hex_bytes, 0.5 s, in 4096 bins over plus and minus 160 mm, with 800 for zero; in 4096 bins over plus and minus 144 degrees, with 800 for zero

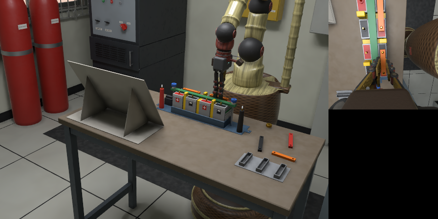R 265 581 1434, 0 100 1, 56 -1 83, 15. Base. Camera 713, 1 42 91, 100 -2 0

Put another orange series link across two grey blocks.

8257EB800800800800FFF800800800
